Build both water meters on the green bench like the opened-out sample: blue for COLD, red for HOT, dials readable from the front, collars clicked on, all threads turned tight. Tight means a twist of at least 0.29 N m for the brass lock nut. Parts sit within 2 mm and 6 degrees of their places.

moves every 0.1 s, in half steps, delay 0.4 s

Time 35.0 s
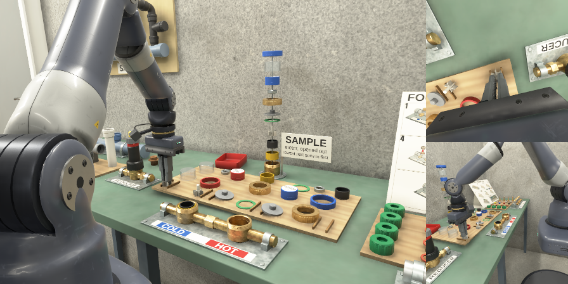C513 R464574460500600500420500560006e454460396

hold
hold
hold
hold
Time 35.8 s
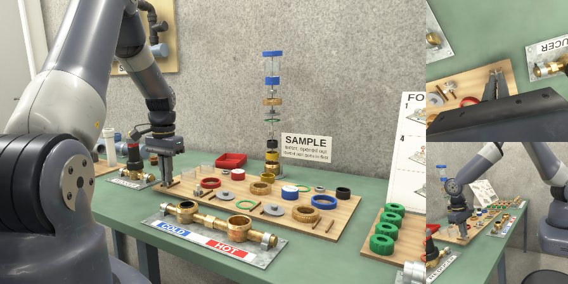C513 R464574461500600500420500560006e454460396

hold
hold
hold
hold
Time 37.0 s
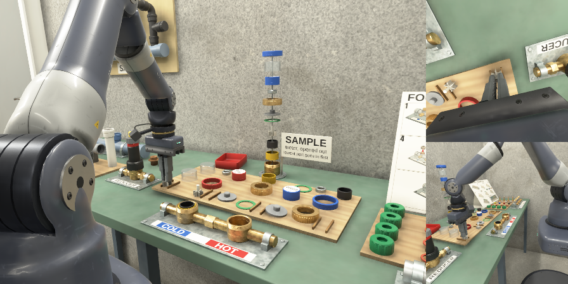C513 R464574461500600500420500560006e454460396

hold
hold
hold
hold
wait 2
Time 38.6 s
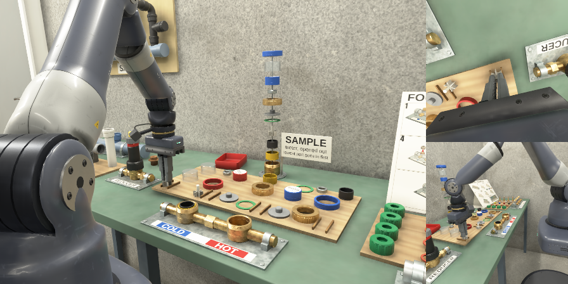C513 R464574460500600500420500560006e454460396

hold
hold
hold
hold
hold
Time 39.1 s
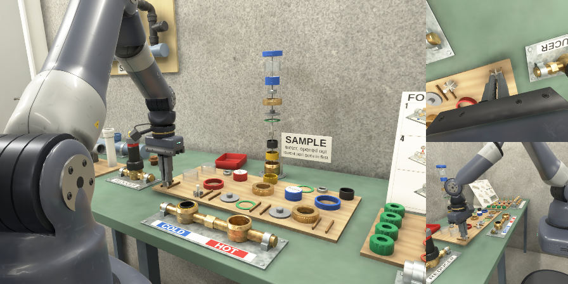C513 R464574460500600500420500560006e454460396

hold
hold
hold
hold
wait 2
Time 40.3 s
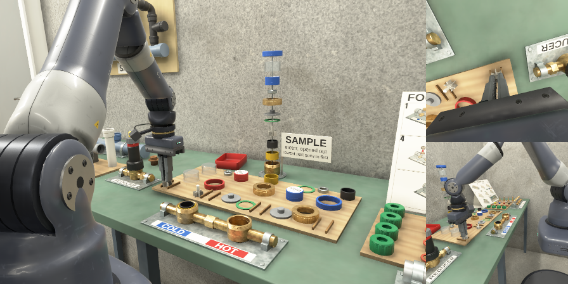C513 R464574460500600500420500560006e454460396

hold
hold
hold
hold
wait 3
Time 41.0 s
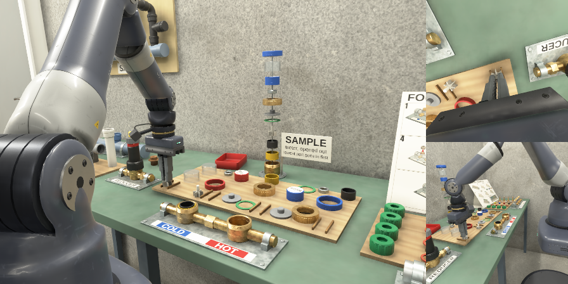C513 R464574460500600500420500560006e454460396

hold
hold
hold
hold
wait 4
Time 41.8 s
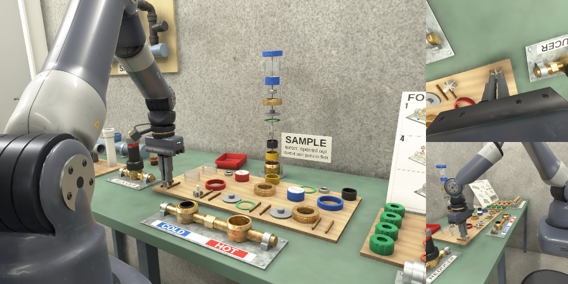C513 R464574460500600500420500560006e454460396

hold
hold
hold
hold
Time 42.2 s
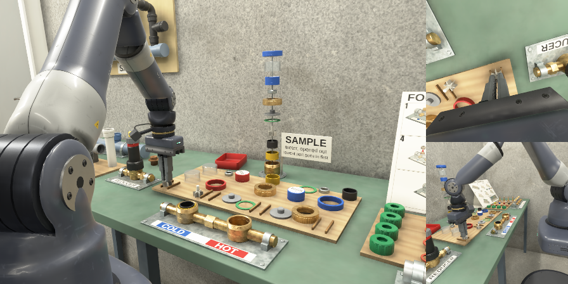C513 R464574460500600500420500560006e454460396

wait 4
R502498496503500504500
R502500496505500507500
R502502496510500512500
R502500496512500516500
R505498496513500518500
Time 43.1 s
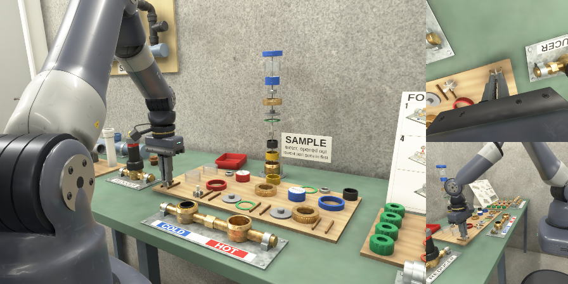C513 R464574460500600500420500560006e454460396

R505498496515500519500
R502498496515500519500
R502498496511500517500
R502496496508500511500
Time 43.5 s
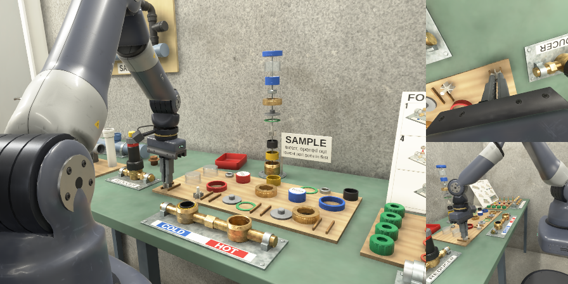C513 R464575460493600505420491559007e456460395

hold
R501494498
R501490498
R501486498500500500500
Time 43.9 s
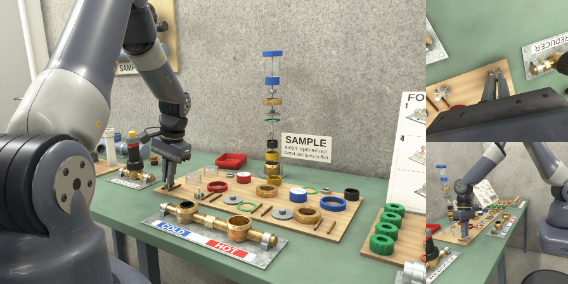C513 R464575460482597513422477558008e460459393

R500486500497500496500
hold
hold
hold
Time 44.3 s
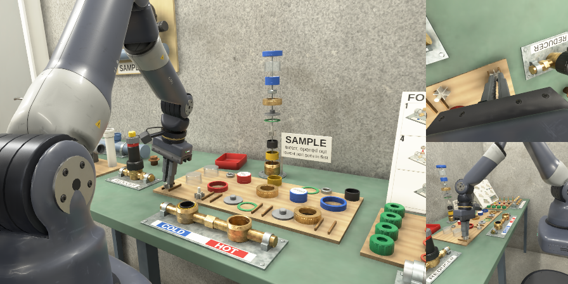C513 R465574460480597514422476558008e460458393

R499500497
R499506497
R499506497
R498502499
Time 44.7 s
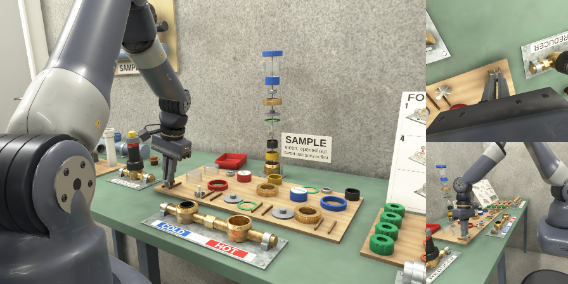C513 R465573460483598512421479558007e459458393

hold
hold
R501496498497500496500
R502498496490500485513
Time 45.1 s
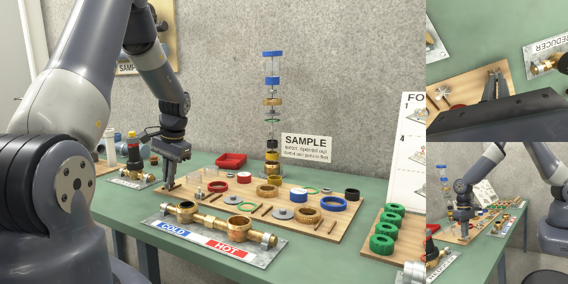C513 R465575460483598512421480558007e459459393

R502498496489500483500
R502498496490500485524
R501498498494500490500
hold
hold
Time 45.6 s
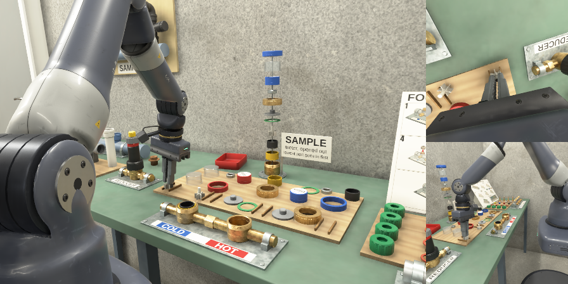C513 R465575460489599508420487559010e458459394

R502500496
R502506496
R499514497
R499516497
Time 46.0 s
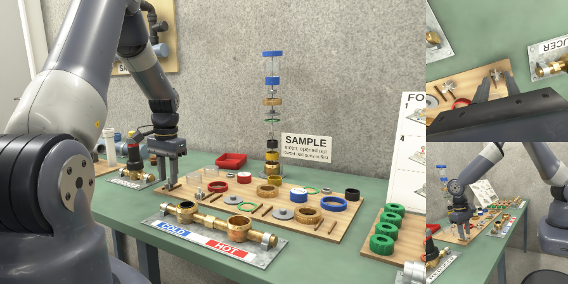C513 R465574460497600503420496560034e456460396

R499512497
hold
R500500500
R500498500500500500482
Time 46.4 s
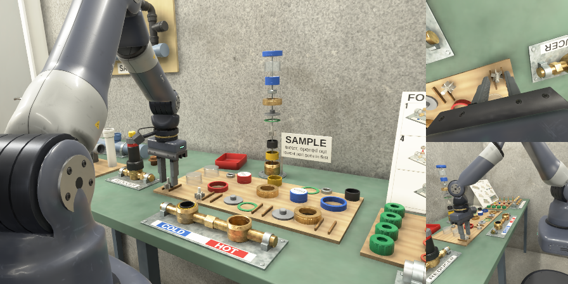C513 R465576459497600503420496560034e456461396

hold
hold
hold
hold
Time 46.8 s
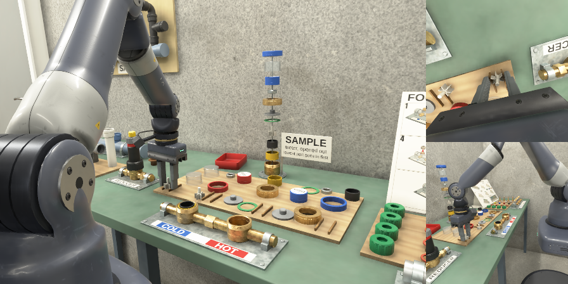C513 R465578460497600503420496560034e456461397

hold
R502498496505500507490
R502498496509500514500
R502496496511500517500
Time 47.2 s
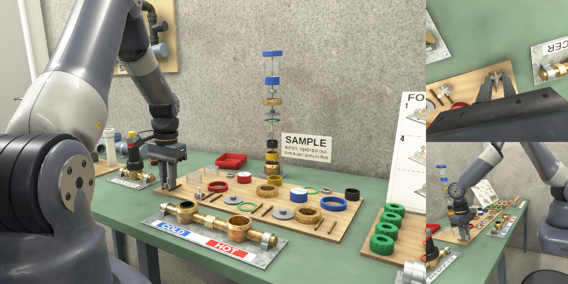C513 R465578460497600502420496560023e456462397

R501496498512500516500
R502496496513500518500
R502496496511500517500
R502496496508500511500
hold
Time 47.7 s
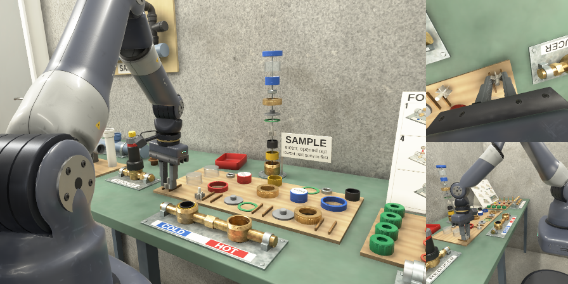C513 R465578459491599506420489559024e458461396

hold
hold
hold
R501498498496500495500
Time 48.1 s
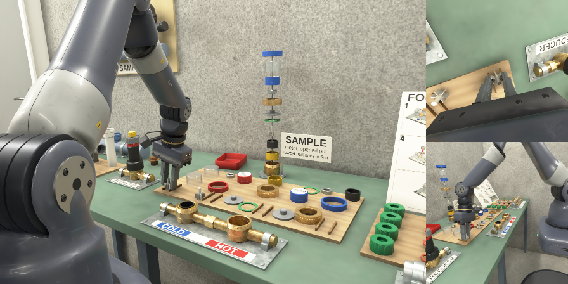C513 R465578459483598513422478558025e460460394

R501498498488500484500
R501498498485500481500
R499500497486500479500
R499500497497500485500
R499498497506500489500
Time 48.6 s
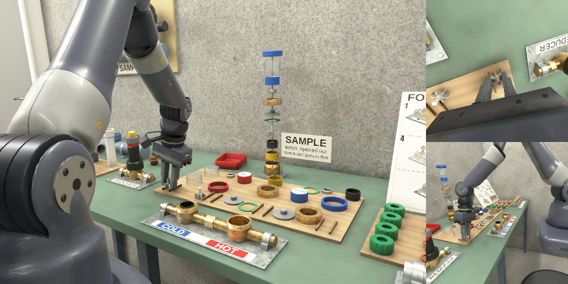C513 R465577459484598512421480558024e460460395

R500498496512500490500
R500498496515500490500
R500498496515500490500
R500496496514500491500
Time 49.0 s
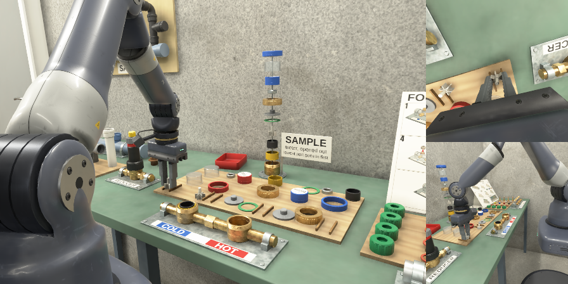C513 R465577459498600504420496560023e456461396

R499496497514500491500
R499496497514500491500
R499496497511500492500
R499496497510500494500
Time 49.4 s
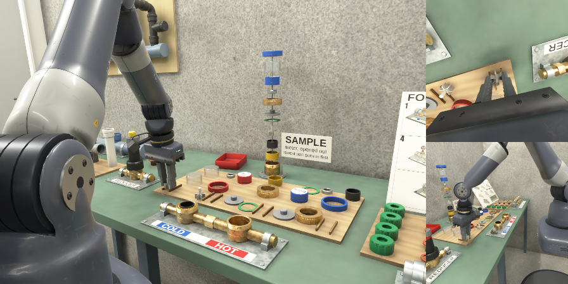C513 R465577459505599512420497560023e453458394

hold
hold
hold
R500496500499494502500
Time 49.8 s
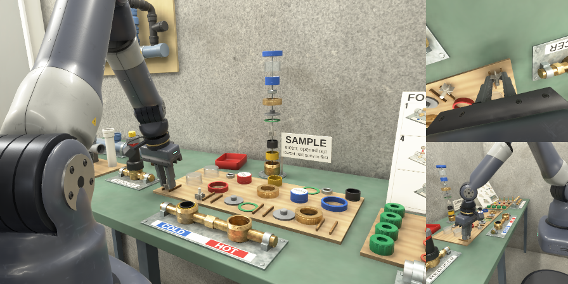C513 R465577459511597520420497559023e452456392

R500496500499484502500
R500496500502476501500
R498498499502470501500
R498498499502468501500
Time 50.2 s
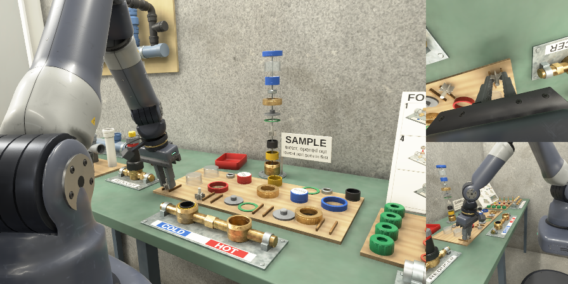C513 R465577459513596523419497559023e451456391

R498498499500468500500
R496498498500470500500
R496498498500470500500
R498498499501474503500
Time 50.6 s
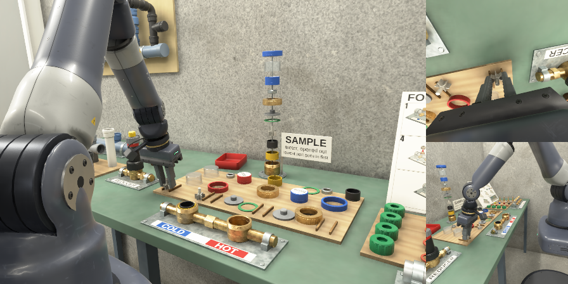C513 R465577459510597524412497548023e452456391

R498498499499478502500
R499498497500486500500
hold
hold
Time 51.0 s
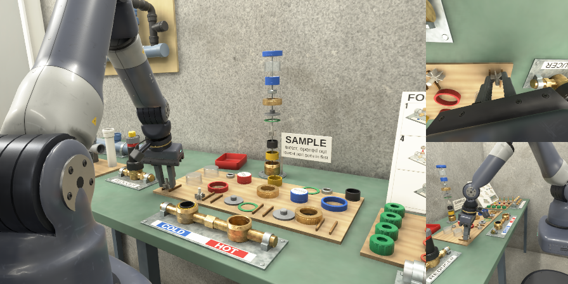C513 R464577459504597526404497526023e453455390

hold
R501492498
R502486496500502500500
R511480492495514502500
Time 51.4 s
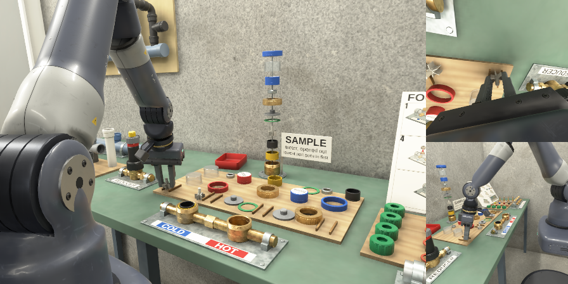C513 R464577459501597526401497516023e454455390

R523482487489526503500
R533488481488530505500
R538496475488530505500
R541502474489532503500
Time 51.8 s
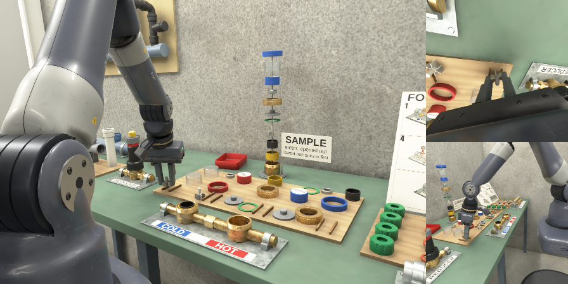C513 R464575459501597525402497518023e454455389

R538506475487532502500
R531512480486530504500
R525518484488528505500
R515518490494518503500
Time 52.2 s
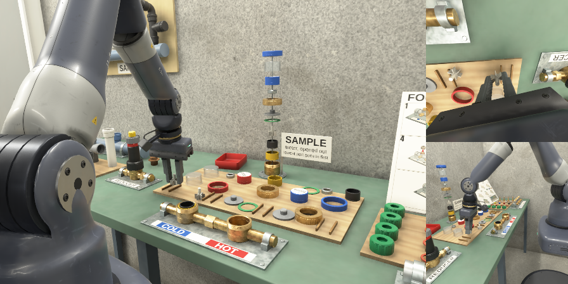C513 R472573455502599516408496540023e457454388

R505514496
R501510498
R501506498501500498510
hold
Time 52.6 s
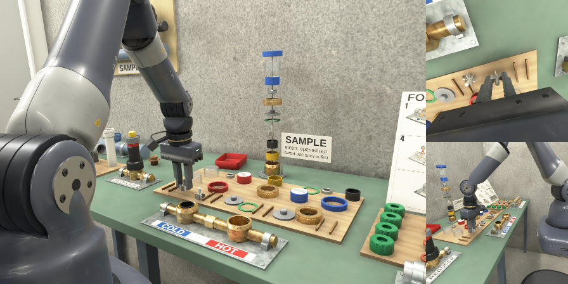C513 R478577451502600507419497559023e460456390

hold
hold
R499498497499500502500
R499492497496500503500
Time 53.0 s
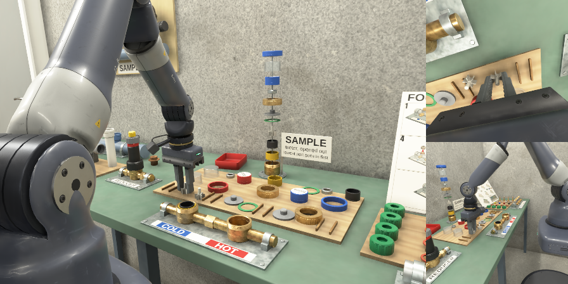C513 R478579451502600507420498560028e461458392

R499486497493500501500
R499482497490500502500
R499484497492500502500
R501490498495500502500
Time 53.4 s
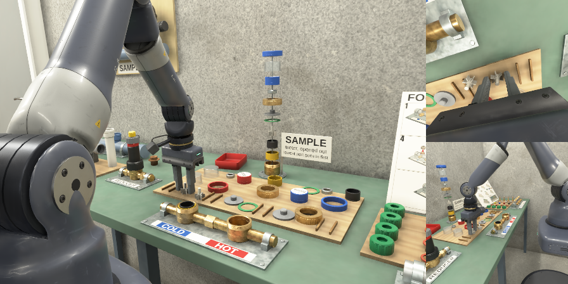C513 R478578450502600506420497560033e461458392

hold
R501498498
R501498498500500500489
hold
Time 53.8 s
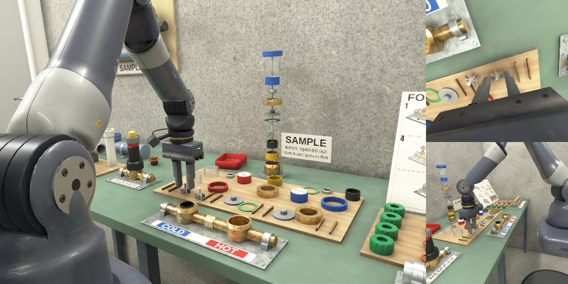C513 R478575450500600500420500560033e461458392

R499500497
hold
hold
hold
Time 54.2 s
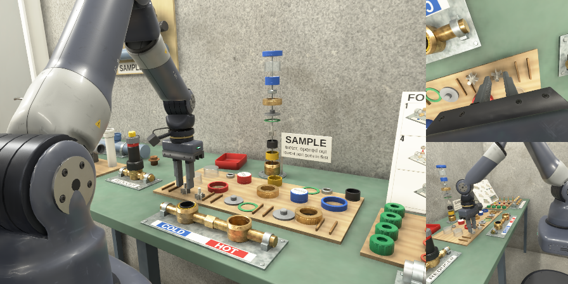C513 R478575450500600499420501560024e461458392

R501500498502500501492
R501500498502500501478
hold
hold
R499500497
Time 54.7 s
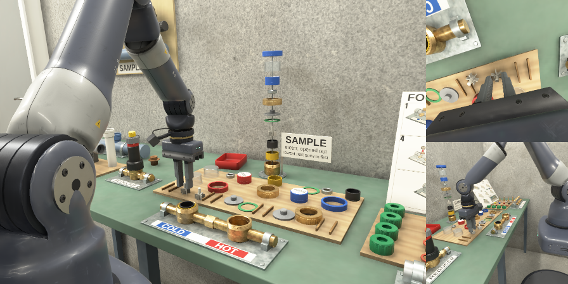C513 R478575450500600500420500560022e461458392

hold
hold
R500486491
R502472479
R508462447
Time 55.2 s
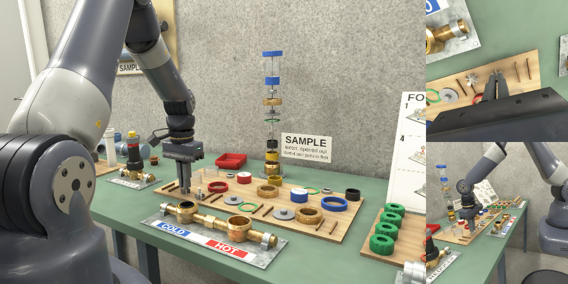C513 R478576450500600500420500560006e461458392

R512462418
R513462398
R513468389
R512476396
R511482411
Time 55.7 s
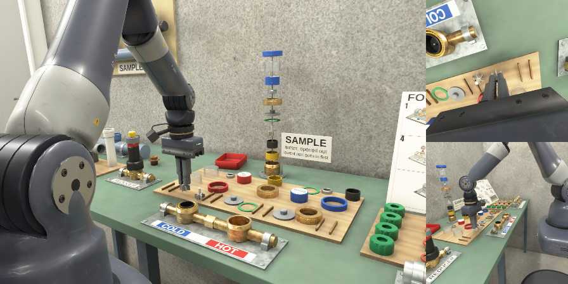C513 R478571445500600500420500560006e461453386

R507490436
R505498462
R504504480
R502506492
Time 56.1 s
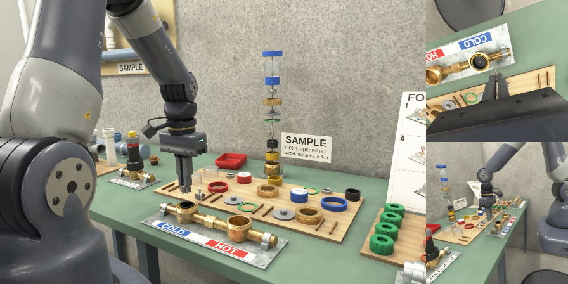C513 R481564423500600501420499560006e459444369

hold
hold
R501500498
hold
